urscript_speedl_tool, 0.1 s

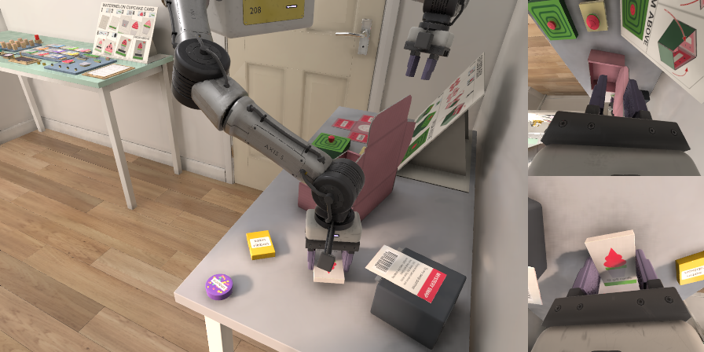R 125 513 495, 0 100 0, -100 0 9, 55. L 394 278 909, -18 97 -19, 74 0 -68, 29. Base. Camera 1352, 0 54 84, 100 0 0

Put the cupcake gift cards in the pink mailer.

speedl(in_tool([-0.051, 0.139, -0.169, 0.00, -0.01, 0.36]), a=5) # right
rq_move(119) # right
speedl(in_tool([0.000, 0.000, 0.000, 0.00, 0.00, 0.00]), a=5) # left
rq_move(177) # left
set_base([0.000, 0.000, 0.00])
